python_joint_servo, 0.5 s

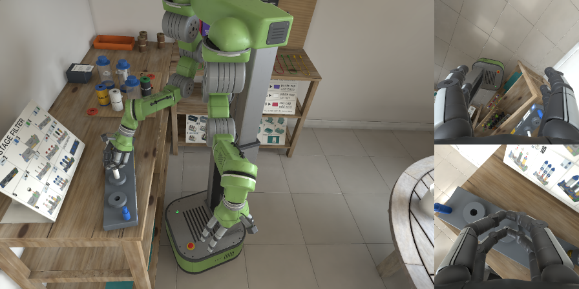R joints -38 -38 65 78 15 -88 135, 452 41 130, 52 18 -84, 33 -94 0, 0, tips 19 -7 146, 18 6 146, -18 6 145, -18 -6 145. L joints 73 -43 96 65 106 164 -135, 178 511 222, 0 0 -100, 98 20 0, 126, tips 18 74 147, 18 -74 147, -18 -74 147, -18 74 147. Torso joints 831. Base. Camera 431 861 965, -35 -65 -68, -91 41 8
right.servo_j([-0.669, -0.655, 1.133, 1.369, 0.266, -1.544, 2.358])
right.gripper.move(0.000)
right.move_thumb(0.019, -0.007, 0.146)
right.move_index(0.018, 0.006, 0.146)
right.move_middle(-0.018, 0.006, 0.145)
right.move_ring(-0.018, -0.006, 0.145)
left.servo_j([1.266, -0.747, 1.677, 1.128, 1.852, 2.857, -2.361])
left.gripper.move(0.126)
left.move_thumb(0.018, 0.074, 0.147)
left.move_index(0.018, -0.074, 0.147)
left.move_middle(-0.018, -0.074, 0.147)
left.move_ring(-0.018, 0.074, 0.147)
torso.move(0.831)
base.move(0.000, 0.000, 0.000)

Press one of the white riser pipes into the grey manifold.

right.servo_j([-0.670, -0.667, 1.142, 1.378, 0.270, -1.556, 2.362])
right.gripper.move(0.016)
right.move_thumb(0.019, -0.019, 0.147)
right.move_index(0.018, 0.019, 0.147)
right.move_middle(-0.018, 0.021, 0.147)
right.move_ring(-0.018, -0.021, 0.147)
left.servo_j([1.266, -0.749, 1.681, 1.126, 1.851, 2.858, -2.362])
